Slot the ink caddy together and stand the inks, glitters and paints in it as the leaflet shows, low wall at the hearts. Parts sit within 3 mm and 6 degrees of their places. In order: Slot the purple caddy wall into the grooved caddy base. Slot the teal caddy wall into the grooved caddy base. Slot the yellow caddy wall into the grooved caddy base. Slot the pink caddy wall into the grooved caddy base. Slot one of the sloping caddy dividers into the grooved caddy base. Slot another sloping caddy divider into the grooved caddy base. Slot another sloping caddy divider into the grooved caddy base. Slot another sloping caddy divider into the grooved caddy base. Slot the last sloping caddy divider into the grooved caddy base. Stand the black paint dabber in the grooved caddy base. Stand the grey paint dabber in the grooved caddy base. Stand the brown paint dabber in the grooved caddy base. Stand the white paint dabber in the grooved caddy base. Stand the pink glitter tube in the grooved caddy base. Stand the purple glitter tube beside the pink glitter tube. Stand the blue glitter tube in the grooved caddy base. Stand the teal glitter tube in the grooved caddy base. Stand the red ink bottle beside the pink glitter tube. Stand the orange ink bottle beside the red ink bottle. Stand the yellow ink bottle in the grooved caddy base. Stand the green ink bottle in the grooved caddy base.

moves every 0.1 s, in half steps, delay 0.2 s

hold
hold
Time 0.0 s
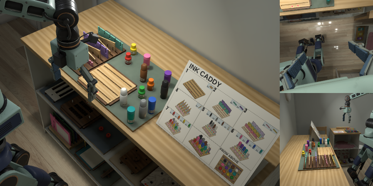C546 R458698449501600500580500440138e374606433

Re501504482
hold
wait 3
B503497497
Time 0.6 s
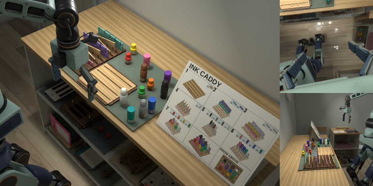C546 R458698449501600500580500440138e375606431

B509490491
B516482483
B522476477
B527471472
B529468470
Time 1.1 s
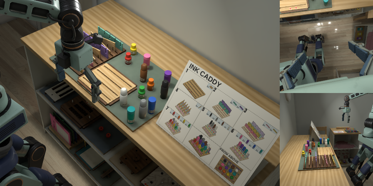C546 R465698446501600500578499437138e383606431

B529468470
B526471472
B522475476
B517481482
B510489490
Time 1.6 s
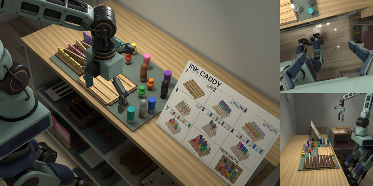C546 R487698438501600500570500429138e403606432

hold
hold
hold
hold
hold
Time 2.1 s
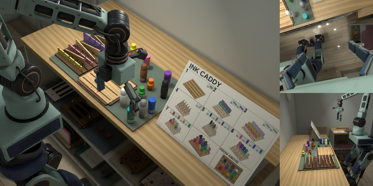C546 R492698435501600500569500427138e407606432

R493510529500492500500
R487520563500482500500
R482526587500476500500
R480528597500472500490
R480530599500470500500
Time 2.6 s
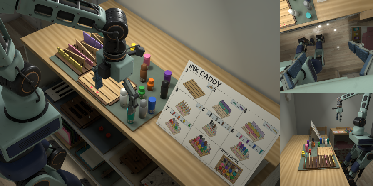C546 R490701444501600500575499434138e407606431

R478530598502470501472
R479530601502472501500
R480530599502472501473
R479532601502470501500
R479532601502470501470
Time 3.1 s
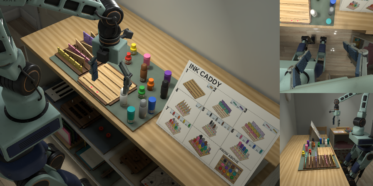C546 R485709472501600499590499457108e413604438

R479530601503472499500
R481528602503472499474
R482528600502472501500
R482530600502472501471
R482530600502470501500
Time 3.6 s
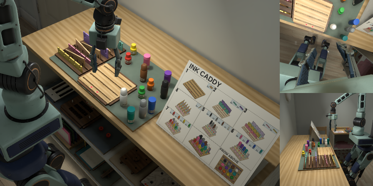C546 R479718500501600499599499483063e419603457

R481530602503470499472
R480530604503472499500
R481530602502472501481e501520584
R481530602502470501500e500526585
R481530602502470501500
